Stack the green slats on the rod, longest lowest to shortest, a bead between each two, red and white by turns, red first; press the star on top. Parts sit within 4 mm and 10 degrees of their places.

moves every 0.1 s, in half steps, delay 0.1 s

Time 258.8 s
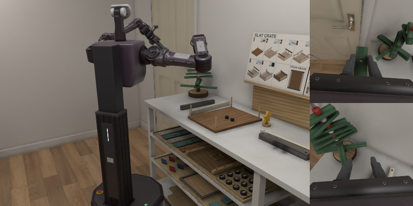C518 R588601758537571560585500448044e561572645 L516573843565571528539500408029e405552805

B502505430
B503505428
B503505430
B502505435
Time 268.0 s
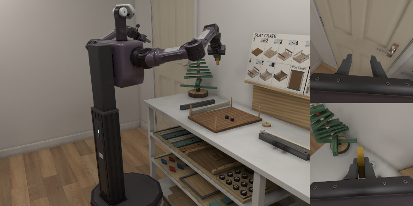C518 R601582735524571567594500467014e548551626 L481564881558543570577500436044e375563815

R460458590503488499500
R464466592500490500500e516460578
R468470597500492500500
R474476598501494498500
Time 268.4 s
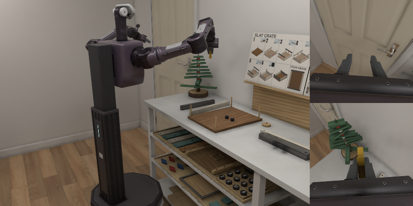C518 R592573756517571568597500476014e552543641 L482564881558543570577500436044e375563814

R478482600503494499500
R484490601
R489494600500498500500
R491496596
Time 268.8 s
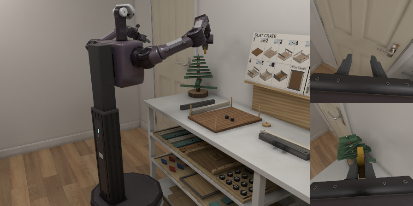C518 R587570779514571569598500480014e553538661 L481564882558543570577500436044e375563815

R493498586
R496498560
R497496533
R500496509
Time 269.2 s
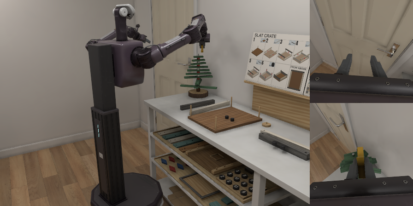C518 R586569798513571569598500481014e550535680 L481564882558543570577500436044e375563814

R501498498
hold
hold
hold
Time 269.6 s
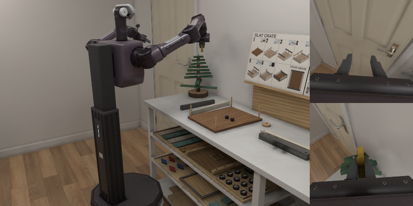C518 R586569800514571569598500481014e549535682 L481564881558542570577500436044e375563814

hold
R499500493 L500498496
R500500491 L502496492
hold
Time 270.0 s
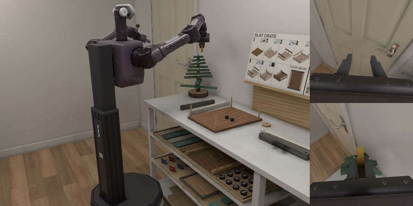C518 R586569800514571569598500481014e549535682 L481564882558543570577500436044e375563814

hold
hold
hold
R494500506
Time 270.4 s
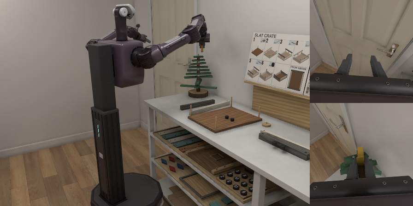C518 R586570799514571569598500481014e549535682 L482564881558543570577500436044e375563815

R488504516
R481508533 L499498497
R478508543
R479508537
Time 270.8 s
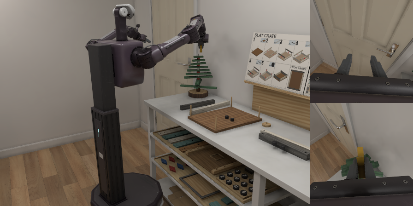C518 R584571804513571569598500481014e548536686 L482564881558543570577500436044e375563815

R487506523
R493506508
R497508498
R500514496
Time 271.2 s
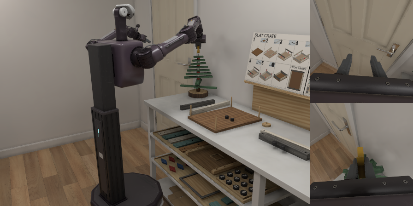C518 R581573811514571569598500481014e546536692 L482564881558543570577500436044e375563815

R500516496
R498510496
hold
hold
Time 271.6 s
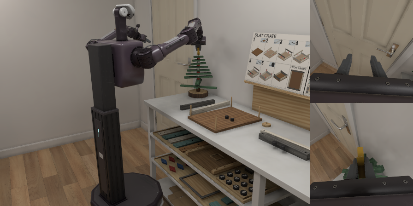C518 R581576810514571569598500481014e547538691 L482564881558543570577500436044e375563815

hold
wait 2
R500506496
R500514496
R500516496
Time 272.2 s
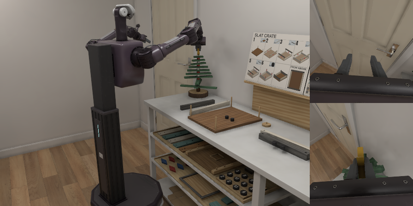C518 R581577810514571569598500481014e547538691 L482564881558543570577500436044e375563815

R498514495
hold
hold
hold
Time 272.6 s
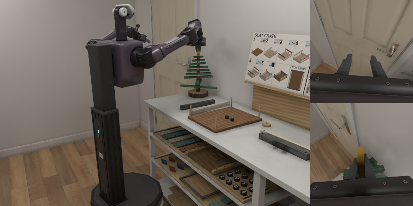C518 R581577810514570570598500481014e548539690 L481564881558542570577500436044e375563815

R499508497
R499502497
R498498496
R498494495
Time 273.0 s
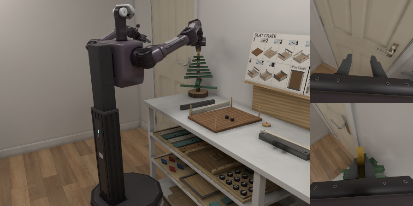C518 R581577810514571570598500481014e548539691 L482564881558543570577500436044e375563815

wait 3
R498496495
R498498495500500500526
hold
hold
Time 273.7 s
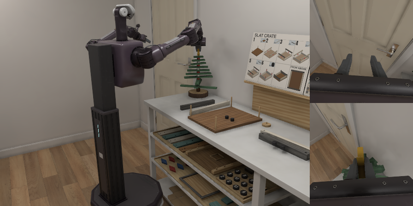C518 R581577810514570570598500481014e548539690 L482564881558543570577500436044e375563815

hold
hold
hold
hold
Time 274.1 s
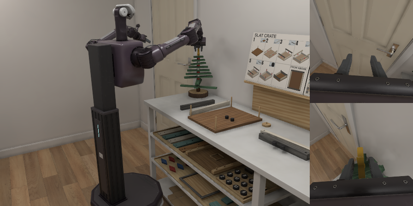C518 R581577810514571570598500481040e548539690 L482564881558543570577500436044e375563815

hold
R498500495
R496492486
R493478471
R488460447
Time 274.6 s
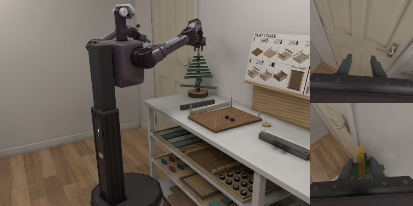C518 R581576809514571569598500481040e548538690 L482564881558543570577500436044e375563815

R486444428
R483436417
R482434414500500500500e501470434
R481436416
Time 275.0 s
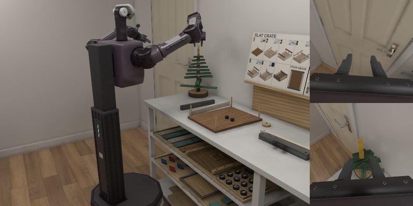C518 R577564794514570570598500480040e550534676 L482563881558542570577500436044e375563815

R483442424 L498500499500498500500
R489458443
R492474461
R496488482
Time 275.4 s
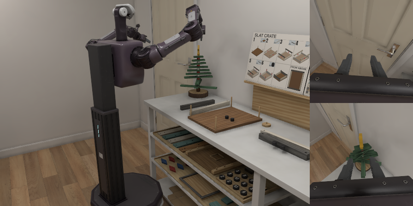C518 R575553780514570570598500480040e550530663 L481564881557542570578500437044e375563815

hold
R499498497 L500498496
hold
hold
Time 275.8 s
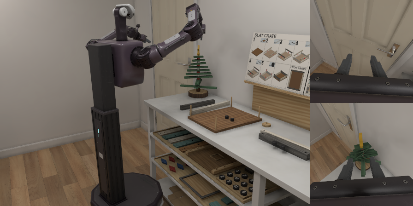C518 R574552779514571569598500480040e549529662 L482564881557543570578500437044e375563815

hold
hold
R500498496
hold
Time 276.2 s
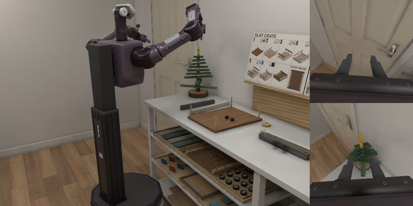C518 R574552778514571569598500480040e549529661 L482564881557543570578500437044e375563815

hold
hold
hold
hold
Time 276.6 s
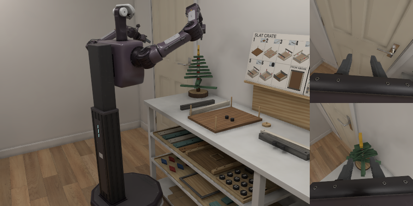C518 R575552778514571569598500480040e549529661 L482564881557543570578500437044e375563815

done
